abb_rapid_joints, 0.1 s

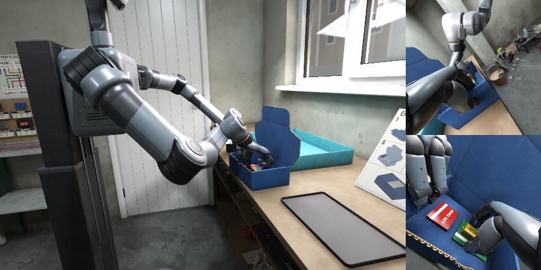R joints 38 26 -63 96 11 -73 68, 569 13 835, 0 -1 -100, 100 10 0, 45, tips 17 16 123, 26 78 125, 6 77 124, -13 40 67. L joints 63 65 -99 82 -11 45 65, 531 144 858, 0 -30 -95, -5 95 -30, 4, tips 17 -37 123, 25 -59 124, 6 -57 124, -14 -43 57. Torso joints 679. Base. Camera 274 -785 1192, 10 97 -23, 99 -12 -6
T_ROB_R: MoveAbsJ [38.2,25.7,-63.0,96.1,11.2,-73.4,67.9], vmax, fine, tool0;
T_ROB_R: g_MoveTo 45.2;
T_ROB_R: Set_thumb [16.5,15.9,123.2];
T_ROB_R: Set_index [26.4,78.0,125.0];
T_ROB_R: Set_middle [5.6,77.3,124.0];
T_ROB_R: Set_ring [-13.1,40.0,66.7];
T_ROB_L: MoveAbsJ [62.6,64.9,-99.4,81.9,-11.0,45.2,65.3], vmax, fine, tool0;
T_ROB_L: g_MoveTo 4.3;
T_ROB_L: Set_thumb [16.7,-37.1,123.2];
T_ROB_L: Set_index [24.6,-58.6,123.7];
T_ROB_L: Set_middle [5.6,-57.1,124.0];
T_ROB_L: Set_ring [-13.5,-42.7,56.7];
Set_torso [678.6];
Set_base [0.0,0.0,0.0];

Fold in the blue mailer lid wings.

T_ROB_R: MoveAbsJ [38.9,26.1,-61.9,98.4,12.3,-75.8,67.3], vmax, fine, tool0;
T_ROB_R: g_MoveTo 44.6;
T_ROB_R: Set_thumb [16.7,15.2,123.3];
T_ROB_R: Set_index [26.3,77.9,125.1];
T_ROB_R: Set_middle [5.6,77.4,123.9];
T_ROB_R: Set_ring [-13.3,40.0,66.8];
T_ROB_L: MoveAbsJ [62.5,65.0,-99.2,82.0,-10.9,45.2,65.1], vmax, fine, tool0;
T_ROB_L: g_MoveTo 0.0;
T_ROB_L: Set_thumb [20.2,-63.2,112.2];
T_ROB_L: Set_index [23.6,-44.8,117.9];
T_ROB_L: Set_middle [5.6,-40.7,114.4];
T_ROB_L: Set_ring [-13.5,-42.8,56.7];
